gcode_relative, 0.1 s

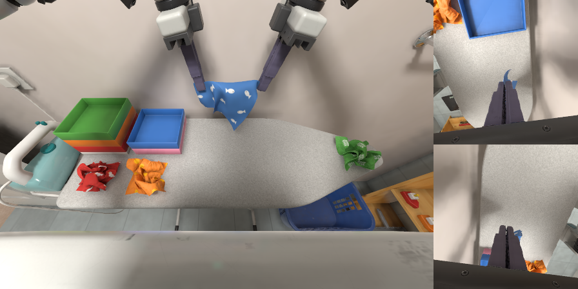R 509 -127 1110, 0 21 -98, -100 0 0, 3. L 510 45 1110, -1 -21 -98, 100 0 0, 3. Base. Head 0 55. Camera 142 0 1343, 57 0 -82, 0 -100 0

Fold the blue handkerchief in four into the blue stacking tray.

T1 G91 G1 X0.0 Y0.0 Z0.0 A0.0 B0.0 C0.0 S5.4
T2 G91 G1 X0.0 Y0.0 Z0.0 A0.0 B0.0 C0.0 S0.0
